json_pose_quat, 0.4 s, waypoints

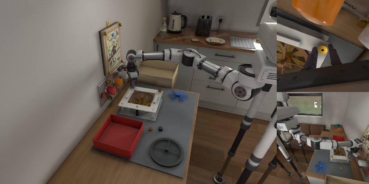R 906 -94 103, 0 0 -100, 62 -79 0, 30. Base. Camera 487 916 798, 29 -77 -57, -94 -34 0
{"arm": {"position": [0.906, -0.094, 0.103], "rotation": [0.001, -0.945, -0.326, -0.002], "gripper": 0.030}, "base": [0.000, 0.000, 0.000]}

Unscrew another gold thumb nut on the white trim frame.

{"arm": {"rotation": [0.001, -0.966, -0.257, -0.002], "gripper": 0.000}}
